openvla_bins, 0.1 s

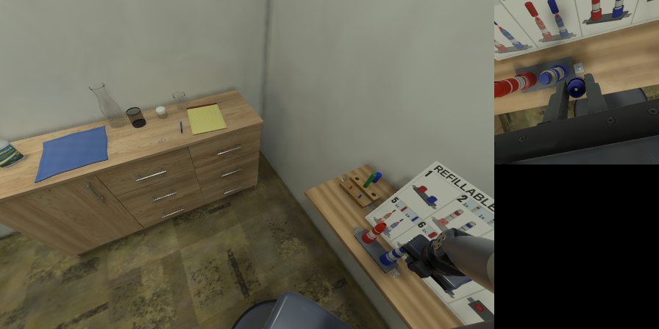R 468 280 557, 28 52 81, 48 66 -58, 24. Base. Camera 732, 0 -66 -75

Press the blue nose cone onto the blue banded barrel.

127 120 131 127 124 124 0 128 128 128
